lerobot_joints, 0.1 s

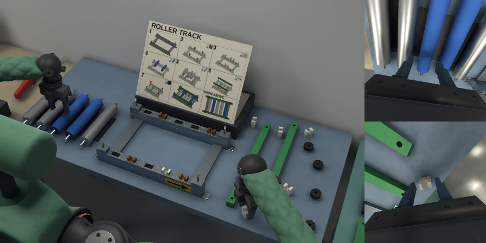R joints 110 87 -116 131 -94 84 -93, 521 -463 36, 1 0 -100, -68 -74 0, 48. L joints 97 69 -97 124 -88 88 -124, 622 344 88, 0 0 -100, 1 -100 0, 57. Torso joints 591. Base. Camera -390 -682 1322, 65 32 -69, 43 -90 -1
{"right_j1.pos": 109.5, "right_j2.pos": 87.4, "right_j3.pos": -115.6, "right_j4.pos": 131.4, "right_j5.pos": -93.8, "right_j6.pos": 84.4, "right_j7.pos": -93.3, "right_grip.pos": 43, "left_j1.pos": 96.9, "left_j2.pos": 68.7, "left_j3.pos": -96.9, "left_j4.pos": 124.0, "left_j5.pos": -88.3, "left_j6.pos": 88.0, "left_j7.pos": -124.5, "left_grip.pos": 52, "t1.pos": 590.8, "forward.pos": 0.0, "left.pos": 0.0, "turn_left.pos": 0.0}

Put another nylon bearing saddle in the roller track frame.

{"right_j1.pos": 109.5, "right_j2.pos": 87.5, "right_j3.pos": -115.5, "right_j4.pos": 131.4, "right_j5.pos": -93.7, "right_j6.pos": 84.5, "right_j7.pos": -93.4, "right_grip.pos": 7, "left_j1.pos": 96.9, "left_j2.pos": 68.7, "left_j3.pos": -96.9, "left_j4.pos": 124.0, "left_j5.pos": -88.3, "left_j6.pos": 88.0, "left_j7.pos": -124.5, "left_grip.pos": 52, "t1.pos": 590.7, "forward.pos": 0.0, "left.pos": 0.0, "turn_left.pos": 0.0}
